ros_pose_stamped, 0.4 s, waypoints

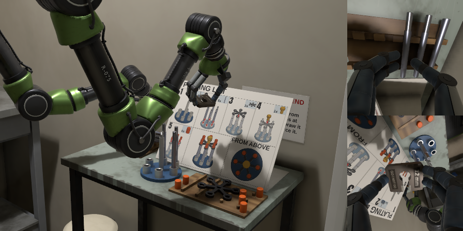R 530 -282 1103, 8 30 -95, -92 38 4, 58, tips 0 -38 145, 12 37 146, -12 37 146. L 646 26 909, 14 0 -99, 99 4 14, 19, tips 0 18 145, 12 -17 147, -12 -17 147. Camera -467 -916 1389, 77 58 -28, 61 -80 3
right_pose: {position: {x: 0.5302, y: -0.2824, z: 1.1026}, orientation: {x: -0.546, y: 0.823, z: 0.104, w: 0.120}}
right_gripper: {position: 0.0575}
right_thumb: {thumb_x: 0.0000, thumb_y: -0.0377, thumb_z: 0.1453}
right_index: {index_x: 0.0115, index_y: 0.0370, index_z: 0.1462}
right_middle: {middle_x: -0.0115, middle_y: 0.0369, middle_z: 0.1462}
left_pose: {position: {x: 0.6457, y: 0.0264, z: 0.9087}, orientation: {x: 0.691, y: 0.720, z: 0.049, w: 0.050}}
left_gripper: {position: 0.0187}
left_thumb: {thumb_x: 0.0000, thumb_y: 0.0184, thumb_z: 0.1454}
left_index: {index_x: 0.0115, index_y: -0.0174, index_z: 0.1467}
left_middle: {middle_x: -0.0115, middle_y: -0.0174, middle_z: 0.1466}

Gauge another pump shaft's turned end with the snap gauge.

right_pose: {position: {x: 0.5302, y: -0.2822, z: 1.1030}, orientation: {x: -0.546, y: 0.823, z: 0.104, w: 0.120}}
right_gripper: {position: 0.0429}
right_thumb: {thumb_x: 0.0000, thumb_y: -0.0065, thumb_z: 0.1375}
right_index: {index_x: 0.0115, index_y: 0.0104, index_z: 0.1394}
right_middle: {middle_x: -0.0115, middle_y: 0.0103, middle_z: 0.1394}
left_pose: {position: {x: 0.6496, y: 0.0262, z: 0.8787}, orientation: {x: 0.695, y: 0.716, z: 0.051, w: 0.050}}
left_gripper: {position: 0.0190}
left_thumb: {thumb_x: 0.0000, thumb_y: 0.0188, thumb_z: 0.1454}
left_index: {index_x: 0.0115, index_y: -0.0171, index_z: 0.1469}
left_middle: {middle_x: -0.0115, middle_y: -0.0178, middle_z: 0.1468}
